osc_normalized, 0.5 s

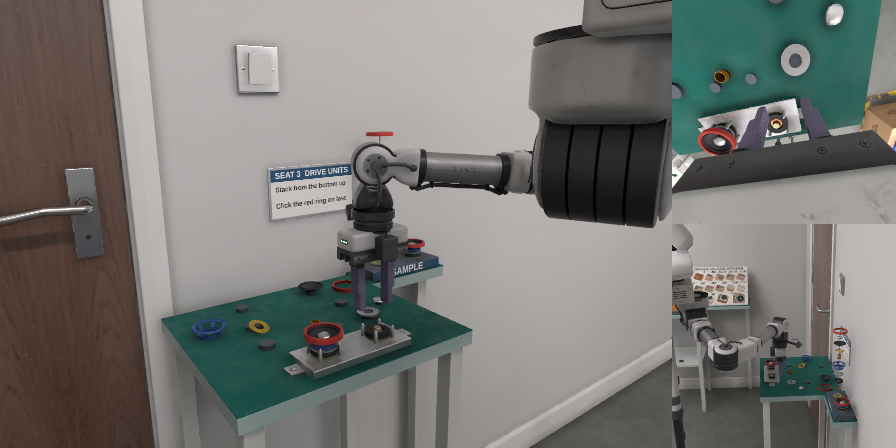R 596 -115 57, 0 0 -100, -22 -97 0, 45. Base. Camera 121 467 354, 67 -70 -22, -73 -69 -2

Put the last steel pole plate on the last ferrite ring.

[0.234, -0.205, -0.083, 0.000, 0.000, 0.000, 0.10, 0.000, 0.000, 0.000]
